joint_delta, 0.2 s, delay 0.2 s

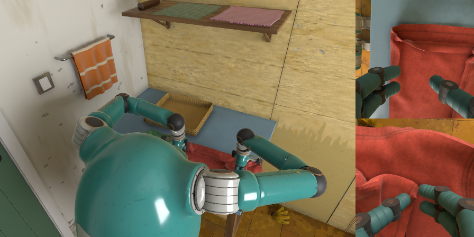R joints 62 58 -63 109 -110 83 56, 428 -204 818, 5 0 -100, -99 -11 -5, 10, tips 0 -14 145, 12 13 146, -12 13 146. L joints 76 41 -71 126 -112 93 105, 335 57 882, 13 -1 -99, 99 11 13, 36, tips 0 27 145, 12 -26 146, -12 -26 147. Torso joints 478. Base. Camera -355 -358 1718, 68 42 -60, 50 -87 -4

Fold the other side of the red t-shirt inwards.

R505534518565525525531504t500498500i500503500m500502500 L482488488520491502526501t500499500i500501500m500500500 B500500500
